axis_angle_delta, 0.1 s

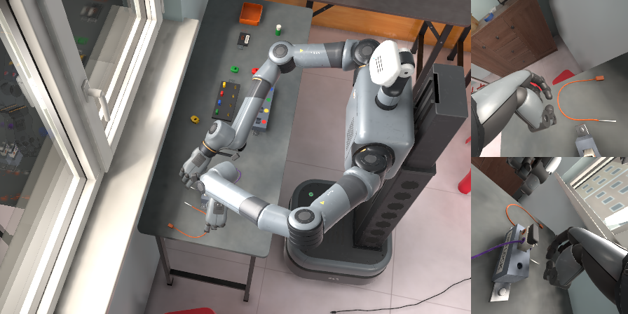R 641 166 37, 32 8 -94, 45 87 22, 0, tips 17 36 107, 25 54 109, 6 44 67, -13 41 59. L 545 303 60, 13 -22 -97, 8 -97 24, 3, tips 17 -33 108, 25 -60 109, 6 -44 75, -13 -40 67. Base. Camera 426 1022 1776, 3 -49 -87, -99 -12 3

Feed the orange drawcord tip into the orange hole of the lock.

right position: -0.7 -4.3 2.4; rotation: 0.55 -0.36 -0.76 1.4; gripper: 0.5; thumb: 0.0 -0.4 0.0; index: 0.1 0.7 0.0; middle: 0.0 0.0 0.5; ring: 0.0 -0.1 0.5
left position: 3.0 -0.9 -0.4; rotation: 0.73 -0.07 -0.68 5.5; gripper: 0.3; thumb: 0.1 0.0 0.0; index: 0.0 0.0 0.0; middle: 0.0 0.0 0.0; ring: 0.0 0.0 0.0
base: 0.0 0.0 0.0
